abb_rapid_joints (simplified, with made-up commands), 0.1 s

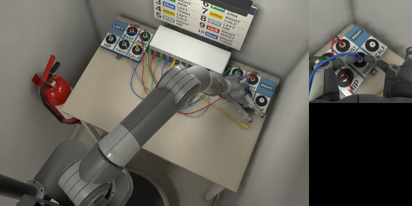R joints 17 67 3 86 66 -32 65, 766 -284 59, 50 -51 -70, -72 -69 -2, 18, tips 0 -22 158, 30 124 157, 0 19 160, -30 125 157. Torso joints 945. Base. Camera 61 -271 1470, 29 21 -93, 52 -85 -3
MoveAbsJ [16.5,67.1,3.3,86.2,65.9,-32.3,65.3], v10, fine, tool0;
g_MoveTo 18.1;
Set_thumb [0.0,-22.3,157.8];
Set_index [30.3,124.3,156.8];
Set_middle [0.0,19.1,160.1];
Set_ring [-30.3,124.8,157.0];
Set_torso [945.4];
Set_base [0.0,0.0,0.0];

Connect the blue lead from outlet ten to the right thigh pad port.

MoveAbsJ [15.9,67.2,2.3,85.2,68.6,-30.9,62.0], v40, fine, tool0;
g_MoveTo 9.3;
Set_thumb [0.0,-16.8,157.8];
Set_index [30.3,124.2,157.0];
Set_middle [0.0,14.6,160.1];
Set_ring [-30.3,124.6,157.2];
